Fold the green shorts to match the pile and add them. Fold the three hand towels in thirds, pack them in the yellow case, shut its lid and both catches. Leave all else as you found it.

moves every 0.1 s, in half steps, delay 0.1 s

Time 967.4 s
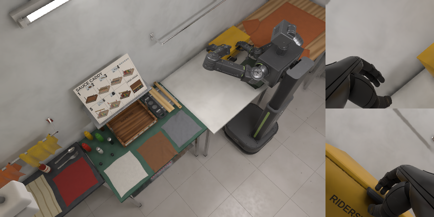C561 R627926628456574552452432556028t513520605i518560605m503561606r489560602l477561591e727894617 L564899598480595524562531428026t512480605i517441605m504441606r489441602l477439592e551830513

hold
Ri500498500m500495500
R500504500
R501502498i500498500m500494499
R501498498e505508493
R503494497i500498500m501494499e506510490
R504494495i500498500m501494499e506510490
Re503504493
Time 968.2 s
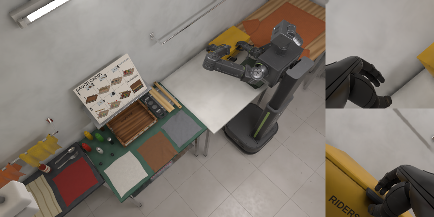C561 R627926628456574551452433556026t513520605i518558605m504559606r489560602l477561591e728895616 L564899598480595524562531428026t512480605i517441605m504441606r489441602l477439592e551830513

R501496496i500501500m500496499
R501498498
Rm499499499
hold
Rm499500500 B499500500
Rm500501500 B491500500
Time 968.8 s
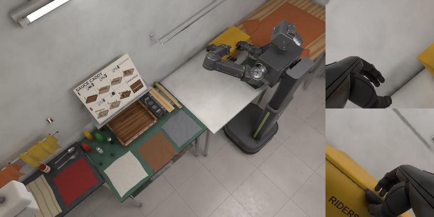C561 R627925627456574551451433556025t513520605i518559605m503556605r489560602l477561591e729895615 L564899598480595524562531428026t512480605i517441605m504441606r489441602l477439592e551830513

Rm500502500 B476501500
B461501501
B451501501
B447501501
Rm500501501 B451501500
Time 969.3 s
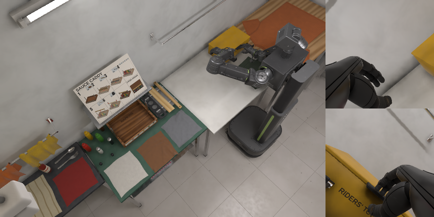C561 R638925614456574551451433556026t513520605i518559605m503558605r489560602l477561591e741895600 L575899584480595524562531428026t512480605i517441605m504441606r489441602l477439592e564830497

B462501500
B478501500
hold
hold
hold
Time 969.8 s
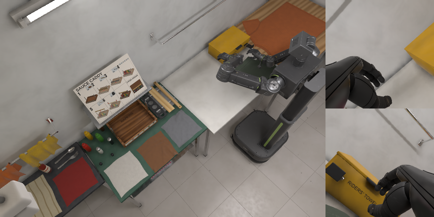C561 R646925603456574551451433556027t513520605i518559605m503559606r489560602l477561591e748895592 L583899574480595524562531428026t512480605i517441605m504441606r489441602l477439592e570830489

hold
hold
hold
hold
hold
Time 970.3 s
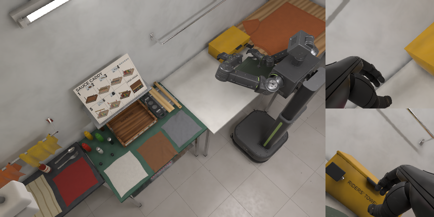C561 R646925603456574551451433556027t513520605i518559605m503559606r489560602l477561591e748895592 L583899574480595524562531428026t512480605i517441605m504441606r489441602l477439592e570830489

hold
hold
hold
R507486509 L519500512505500504500
R510474523 L536504527510500508500
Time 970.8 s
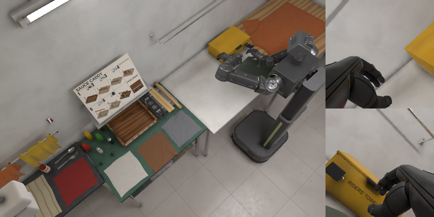C561 R646925604456574551451433556027t513520605i518559605m503559606r489560602l477561591e748895592 L583899574480595524562531428026t512480605i517441605m504441606r489441602l477439592e570830490

R512464535 L550506541513500510500
R515462538498500499500 L555506546515500512500e525520572
R516462536 L557506546515500512500e529520574
R516460536 L556506544515500512500e533520573
R516460536 L556506544515500512500e538516573
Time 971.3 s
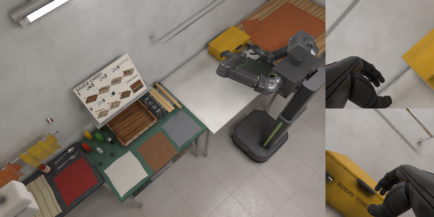C561 R648918611457575550451434557027t513520605i518559605m503559606r489560602l477561591e752888595 L593900583473591532559542431026t512480605i517441605m504441606r489441602l477439592e575835504

R515462538498502499500 L557510542515500510500e557492585
R519466550 L560516543515500512500e588456604
R524474563 L562522544515500512500e623434618
R529480574 L563526542514500514500e649438619
R532482577499500497500 L563526542516500515500e660454607
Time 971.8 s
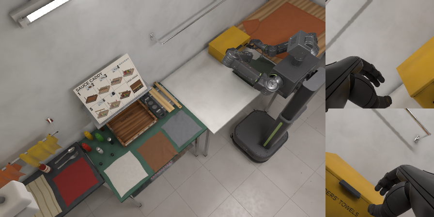C561 R652912622457576550451435558027t513520605i518559605m503559606r489560602l477561591e757880598 L604904593465585541555553436026t512480605i517441605m504441606r489441602l477439592e594827525

R532482577 L563526542516500513500e661480592
R529482574 L559524541515500512500e644502572
R519486550 L543516528e594510544
R511492526500500500500 Le548510521
hold
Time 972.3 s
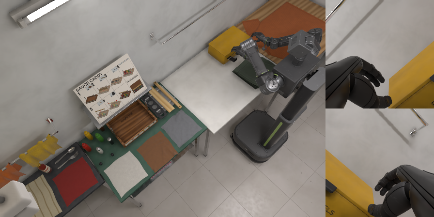C561 R657909636458577549450436558027t513520605i518559605m503559606r489560602l477561591e761873599 L615908602459577548550563441026t512480605i517441605m504441606r489441602l477439592e617826539

L501500496
hold
hold
hold
R499498497
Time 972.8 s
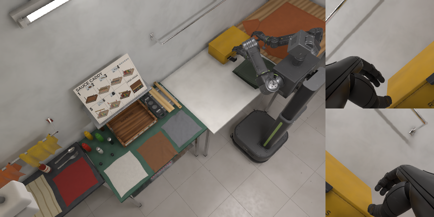C561 R658909637458577549450436558027t513520605i518559605m503559606r489560602l477561591e761872599 L616909602458577548550564441026t512480605i517441605m504441606r489441602l477439592e619826539

hold
L498500495
hold
hold
hold
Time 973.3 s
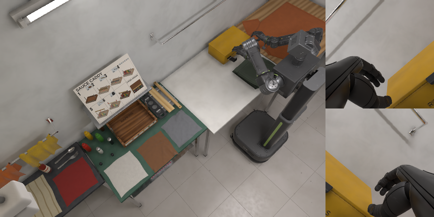C561 R658909637458577549450436558027t513520605i518559605m503559606r489560602l477561591e761872599 L616909602459577548550564441026t512480605i517441605m504441606r489441602l477439592e619826539

Li500499500
Lt500506501i500491500m500497500r500499500
Lt500522501i500474498m499483500r500490501l499496500
Lt499538494i500463493m499467496r500476499l499486498
Lt499540486i500462486m500457487r500461491l496468489
Lt498529484i500476488r501463487l496466484
Lt501516488i500486490r501475489l498474482
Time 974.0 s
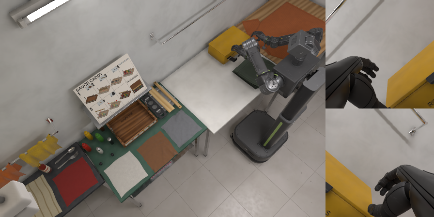C561 R658909637458577549450436558027t513520605i518559605m503559606r489560602l477561591e761872599 L616909602458577548550564441080t512521598i518399596m503402599r489409599l474415587e619826539

Lm500492495r500487493l502488490
Li500497498r500494496l502493492
Lm500497498l501497496
Rt500494501i500508500m500503500 Ll500498498
Rt500477501i500526498m500517500r500509501l499504500
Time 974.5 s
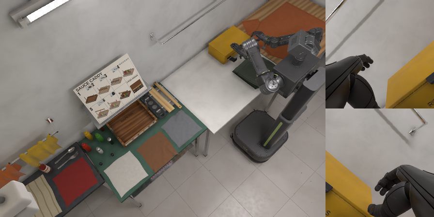C561 R658909637458577549450436558027t513520605i518559605m503559606r489560602l477561591e761872599 L616909602458577548550564441080t513531589i518390590m503390591r490390588l474395570e619826539

Rt499462494i500537492m500531496r500527498l499511499
Rt499460486i500539486m500541488r500536493l496531490
Rt500470484m500535486r500538486l496534485
Ri500514491r500526487l498527484
Rt501494494m500509494l502513489
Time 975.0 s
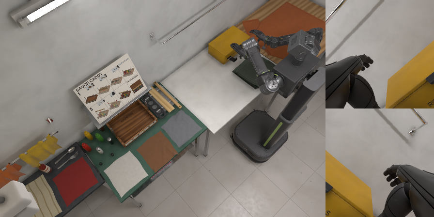C561 R658909637458577549450436558081t512475595i518605594m503602597r489597596l473589584e761872599 L616909602458577548550564441080t513531589i518390590m503389591r490389588l474395570e619826539

Rr500505497l501508491
Rr500502499 Lt502498503i503503503m500502504r497503503l496504504
Lt504492508l496505506
Lt504486510i502502502r498503503
Lt499490507i501500500m500503503r500503503
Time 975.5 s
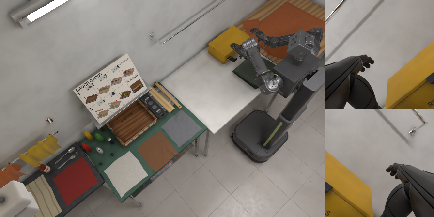C561 R658909637458577549450436558081t513469589i518610590m503611591r489611588l474606569e761872599 L616909602458577548550564441080t516527594i520392592m503391594r487392591l471398574e619826539

Lt495485507i500499500m500503503r500502502
Lt496488505m500503503r500500501
Lt497489504m500501502
Lt499492503i500498499r500498500
Lm500499500
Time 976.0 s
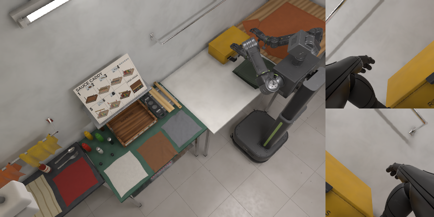C561 R658909637458577549450436558081t513469589i518610590m503611591r489611588l474606569e761872599 L616909602458577548550564441080t511508604i520391592m503394598r487393593l470400576e619826539

Lt499496501i500497498m500498500r500498499
Lt499496500i500497498r500497498
Lm500498500
Lm500498500
Lt501501500m500498500r500498499
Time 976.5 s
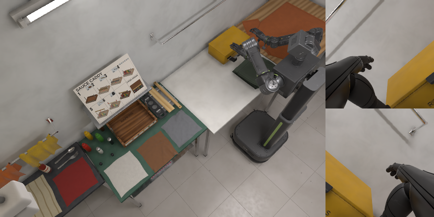C561 R658909637458577549450436558081t513469589i518610590m503611591r489611588l474606569e761872599 L616909602458577548550564441080t510502605i521387589m503392598r487389591l470400576e619826539

Lt502502500m500497500
Rt503504505i503497503m501498503r498497503l496495506 Lt502501500m500497499
Rt504511510m501498504 Lm500497499r500498499
Rt504512510m500498504r498497503 Lm500496498
Rt498513508i501500501m500497504r499497503l500498502
Rt493515506i500501500m500497503 Lt501501500m500497498
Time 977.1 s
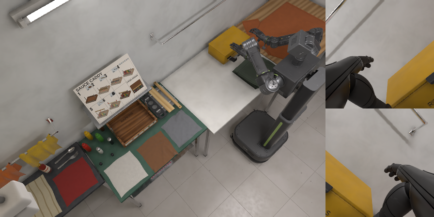C561 R658909637458577549450436558081t517480599i521607593m504609595r487608591l470601575e761872599 L616909602458577548550564441080t512503605i521387589m503385596r487386589l470400576e619826539

Rt494515505i500502499m500497503r500499502 Lm500497499
Rt497512503i500503498m500499502r500501500
Rr500502500 Lt499500500m500498499
Ri500502499m500501501r500502499
Rt501501500i500502499m500502500r500502499
Ri500502499m500503500r500503499 Lt499500500
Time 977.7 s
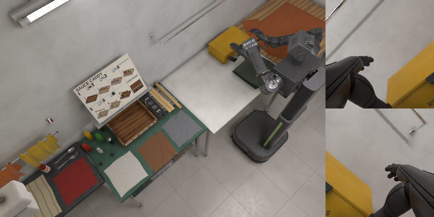C561 R658909637458577549450436558081t510498605i521611591m504607599r487608592l470600576e761872599 L616909602458577548550564441080t512504605i521387589m503381594r487385589l470400576e619826539

Rt501500500i500502499m500503499
Rt501499500m500503499r500503499
Rt501499500i500501499m500503499r500503498 Lt499500500
Ri500502498m500503499
Rm500503499
Rm500503499 Lt499500500
R500498496m500503499
Rm500503499
